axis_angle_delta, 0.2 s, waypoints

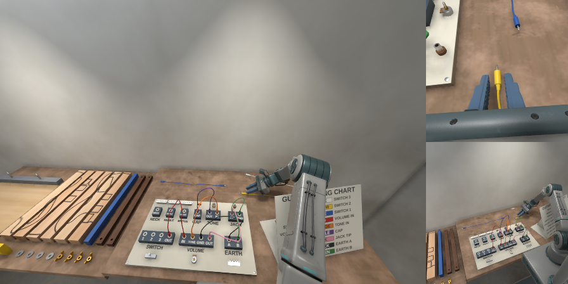R 625 -34 42, 3 77 -64, 100 -4 0, 21. Base. Camera 13 155 769, 85 5 -53, 6 -100 0

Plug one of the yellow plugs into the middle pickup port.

position: 0.0 1.6 -2.6; rotation: -0.38 0.58 0.72 0.3
base: 0.0 0.0 0.0
